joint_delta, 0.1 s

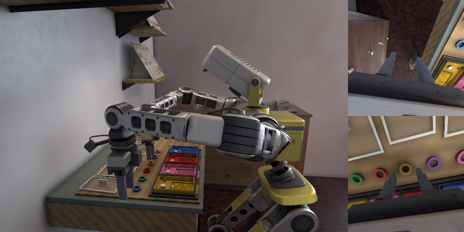R joints 104 17 -104 82 -75 83 65, 485 -50 56, 0 0 -100, -7 -100 0, 46. L joints 126 56 -121 83 -71 93 18, 473 369 138, -1 0 -100, -7 -100 0, 46. Torso joints 276. Base. Camera 296 911 479, 8 -97 -24, -100 -8 -2

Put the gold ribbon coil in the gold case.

R483496491500487485508500 L500500500500500500500500 B500500500
